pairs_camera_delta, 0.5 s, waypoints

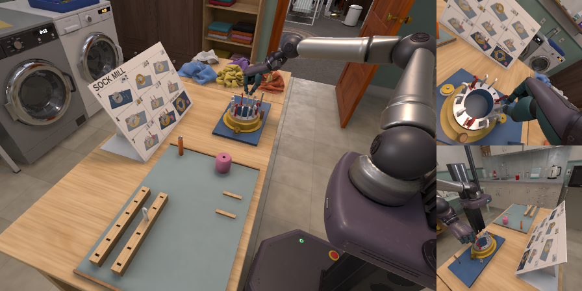R 130 -225 992, -11 74 67, -93 -32 20, 0, tips 15 40 124, 16 54 126, 7 45 62, -10 42 56, -22 42 51. Base. Camera 624, 7 -74 -67

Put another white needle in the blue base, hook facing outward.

position x=+0 y=+4 z=+4 grip=+1 thumb thumb_x=+2 thumb_y=+9 thumb_z=-3 index index_x=+1 index_y=-10 index_z=-3 middle middle_x=+0 middle_y=-1 middle_z=+0 ring ring_x=+0 ring_y=+0 ring_z=+0 little little_x=+1 little_y=-1 little_z=+0 | base forward=+0 left=+0 turn_left=+0.0
